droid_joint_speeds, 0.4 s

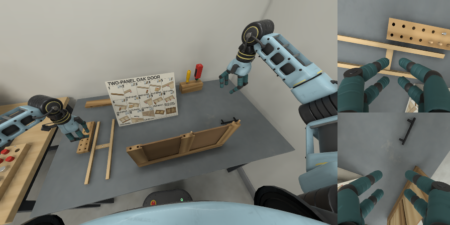R joints 82 52 -63 79 -99 109 -6, 534 -345 319, 0 0 -100, -86 -51 0, 36, tips 18 -26 132, 19 26 131, -19 26 131, -19 -26 131. L joints 60 75 -71 99 -99 81 40, 445 400 147, 0 0 -100, 96 28 0, 14, tips 18 16 131, 19 -15 131, -19 -15 131, -19 15 131. Torso joints 772. Base. Camera 129 -9 666, 62 -6 -78, -10 -99 0

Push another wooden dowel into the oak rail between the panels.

[0.00, 0.01, 0.00, 0.00, 0.00, 0.00, -0.01, 0.68, 0.000, 0.000, 0.000, 0.000, 0.000, 0.000, 0.000, 0.000, 0.000, 0.000, 0.000, 0.000, 0.00, 0.00, 0.00, 0.01, 0.00, 0.01, 0.01, 0.87, 0.000, 0.000, 0.000, 0.000, 0.000, 0.000, 0.000, 0.000, 0.000, 0.000, 0.000, 0.000, 0.000, 0.036, 0.256, -0.248]
